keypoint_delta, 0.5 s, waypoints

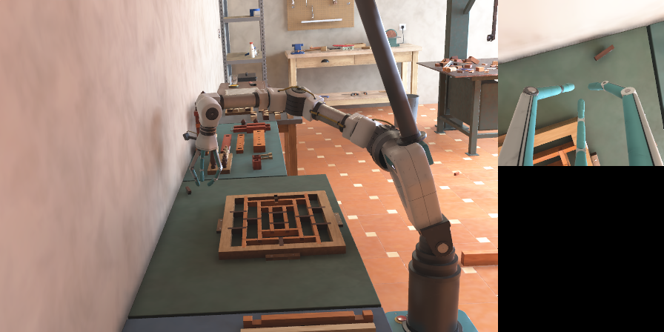R -213 632 1881, -18 97 15, 72 2 70, 33, tips 0 -23 200, 20 12 200, -20 12 199. Base. Camera 710, -2 29 96, 100 6 0

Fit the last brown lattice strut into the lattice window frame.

R444515608472486482484509439t500501500i500500500m500500500 B500500500
